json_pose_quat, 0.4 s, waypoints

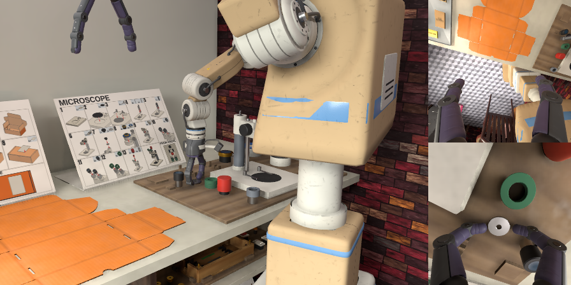R 438 -177 8, 1 0 -100, -17 99 0, 41, tips 0 -29 130, 0 29 131. L 350 291 438, 0 0 -100, 0 -100 0, 126, tips 0 75 146, 0 -74 147. Base. Camera -218 904 452, 47 -85 -24, -88 -48 1
{"right": {"position": [0.438, -0.177, 0.008], "rotation": [0.004, -0.085, 0.996, -0.001], "gripper": 0.041, "thumb": [0.000, -0.029, 0.130], "index": [0.000, 0.029, 0.131]}, "left": {"position": [0.350, 0.291, 0.438], "rotation": [0.000, 1.000, 0.000, -0.001], "gripper": 0.126, "thumb": [0.000, 0.075, 0.146], "index": [0.000, -0.074, 0.147]}, "base": [0.000, 0.000, 0.000]}

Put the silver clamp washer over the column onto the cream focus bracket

{"right": {"position": [0.438, -0.178, 0.007], "rotation": [0.004, -0.084, 0.996, -0.001], "gripper": 0.032, "thumb": [0.000, -0.028, 0.130], "index": [0.000, 0.021, 0.130]}, "left": {"rotation": [0.000, 1.000, 0.000, 0.000]}}
